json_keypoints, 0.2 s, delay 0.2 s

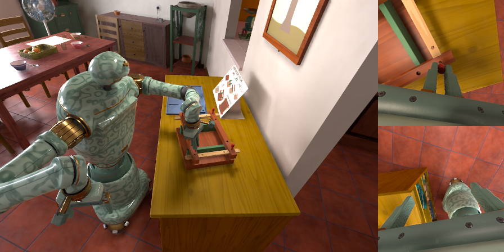R 387 -425 230, 0 0 -100, -86 -51 0, 110. L 577 36 187, 20 -2 -98, -9 -100 0, 14. Base. Camera 755 -593 851, -25 73 -64, 92 38 6
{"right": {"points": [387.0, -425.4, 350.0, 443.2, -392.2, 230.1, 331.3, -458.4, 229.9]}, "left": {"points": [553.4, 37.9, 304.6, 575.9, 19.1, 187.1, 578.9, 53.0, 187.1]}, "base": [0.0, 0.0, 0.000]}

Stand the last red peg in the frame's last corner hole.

{"right": {"points": [386.8, -425.2, 350.2, 442.9, -392.0, 230.3, 331.1, -458.3, 230.1]}, "left": {"points": [552.6, 38.1, 290.6, 576.4, 25.5, 173.3, 578.3, 45.5, 173.2]}}
